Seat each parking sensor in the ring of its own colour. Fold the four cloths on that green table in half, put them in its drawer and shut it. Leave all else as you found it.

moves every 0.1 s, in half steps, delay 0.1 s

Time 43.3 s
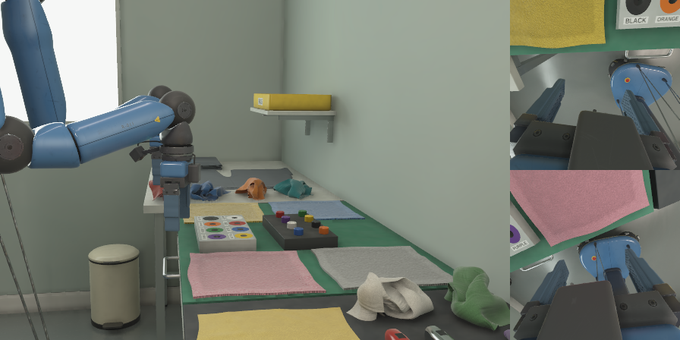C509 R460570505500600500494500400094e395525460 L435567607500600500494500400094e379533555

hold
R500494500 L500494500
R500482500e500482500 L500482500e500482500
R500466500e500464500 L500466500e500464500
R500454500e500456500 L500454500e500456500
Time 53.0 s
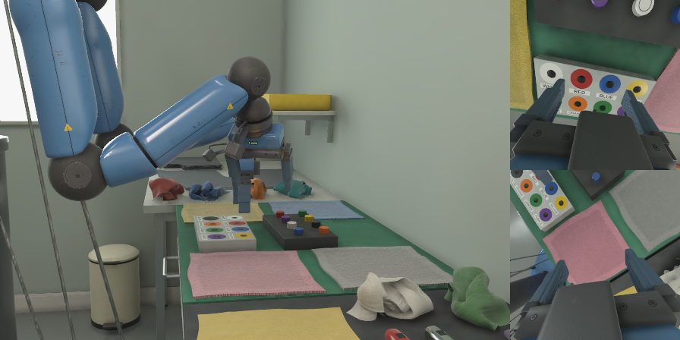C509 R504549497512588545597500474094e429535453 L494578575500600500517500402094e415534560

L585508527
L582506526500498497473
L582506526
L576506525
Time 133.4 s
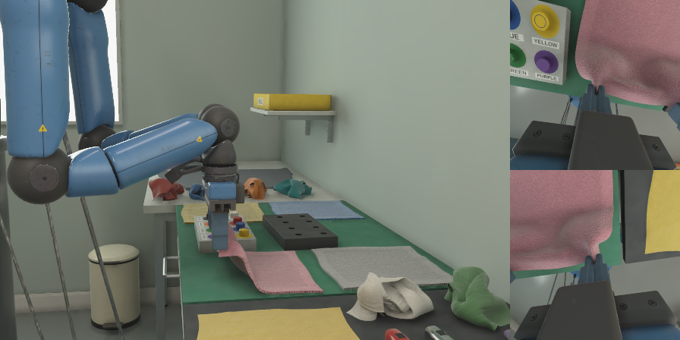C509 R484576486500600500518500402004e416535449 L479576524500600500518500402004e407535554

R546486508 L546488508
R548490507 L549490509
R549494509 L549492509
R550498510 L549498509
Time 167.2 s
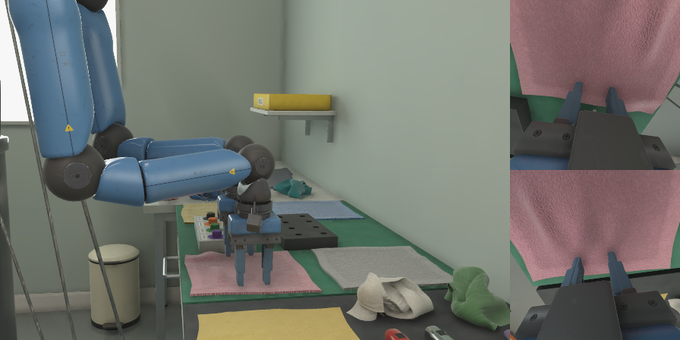C509 R500595485500600500598500518041e426535454 L491594528500600500402500482041e415534552

R500512500 L500510500
R500508500500500500497 L500506500
R500504500500500500509 L500504500500500500497
hold
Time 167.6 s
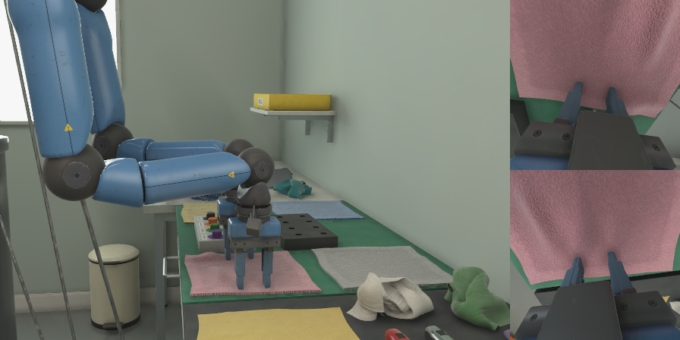C509 R500596485500600500598500518041e426535454 L491596528500600500402500482041e416534552

R500504500500500500495 L500502500500500500494
hold
hold
hold
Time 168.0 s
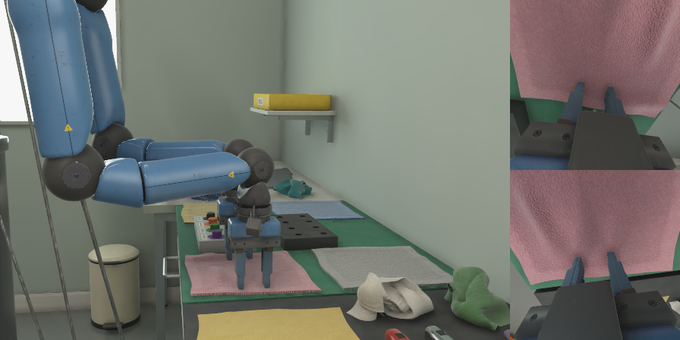C509 R500596485500600500598500518040e426535454 L491596528500600500402500482035e415534552

hold
hold
R499504498500500500495 L500504500500500500495
hold
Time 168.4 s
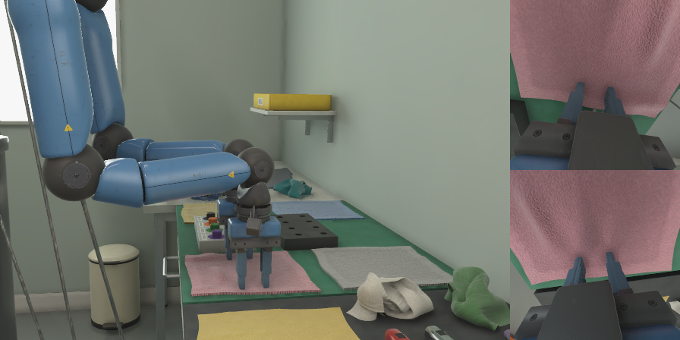C509 R500596485500600500598500518032e426535454 L491596528500600500402500482035e415534552

hold
hold
R500504500501500502495 L500502500500500500495
hold
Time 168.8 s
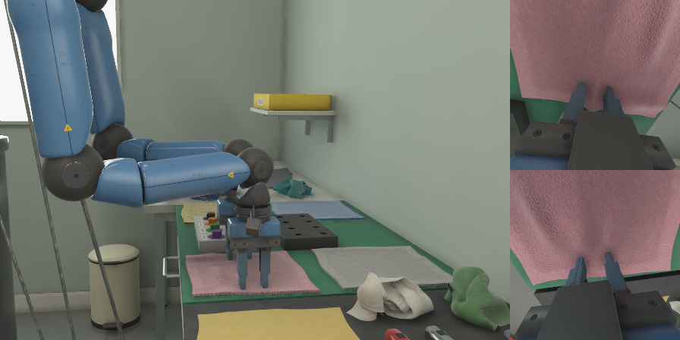C509 R499596485500600500598500518028e426535454 L491596528501600500402501482028e415534552

hold
R500504500500500500494 L500504500501500502496
hold
L500502500
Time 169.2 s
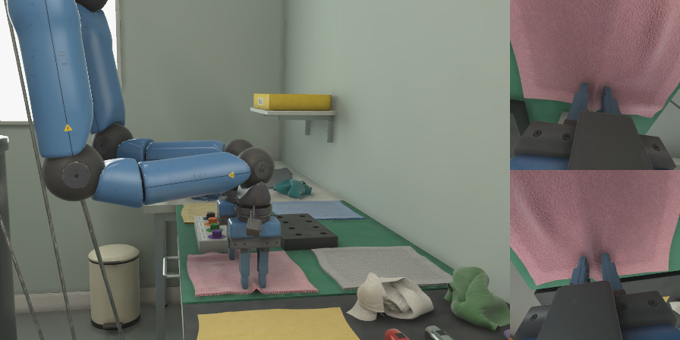C509 R500596485500600501598500518023e426535454 L491596528500600500402500482024e415534552

R499504498500500500495 L500502500500500500494
hold
hold
R499504498498500501495 L500502500500500500496
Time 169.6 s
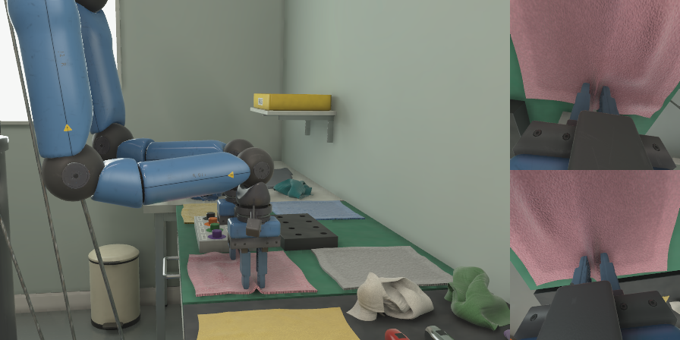C509 R500596485500600501598499518020e426535454 L491596528500600500402500482019e415534552

hold
hold
R500504500500500500495 L498504501498500501495
hold
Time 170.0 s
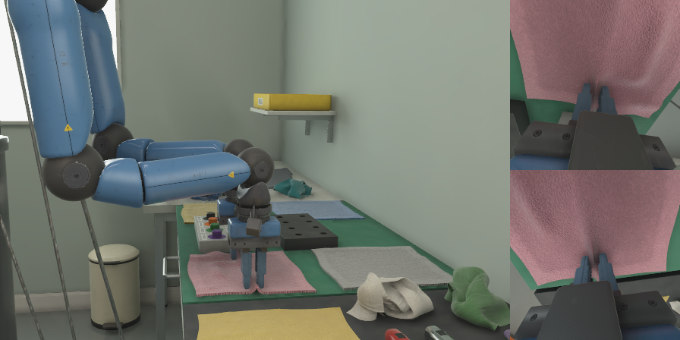C509 R500596485500600500598500518012e426535454 L491596528500600500402500482012e415534552

hold
R499504498500500500494 L500502500500500500494
R499504498500500500494 L500502500500500500494
hold
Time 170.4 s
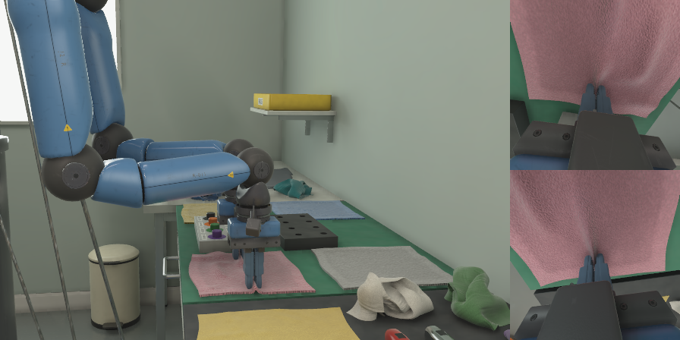C509 R500596485501600500598499518006e426535454 L491596528500600500402500482006e415534552

hold
hold
L500504500501500502490
hold
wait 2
